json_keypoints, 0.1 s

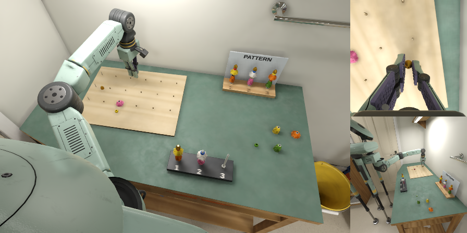R 828 201 76, 1 0 -100, 97 -23 1, 13. Base. Camera 178 -151 738, 56 15 -82, 22 -97 -2
{"arm": {"points": [827.0, 201.0, 196.4, 811.8, 205.2, 76.3, 843.6, 197.6, 76.5]}, "base": [0.0, 0.0, 0.000]}

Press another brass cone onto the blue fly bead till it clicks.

{"arm": {"points": [797.1, 169.1, 223.2, 787.8, 173.0, 103.2, 806.6, 165.7, 103.3]}, "base": [0.1, 0.0, 0.000]}
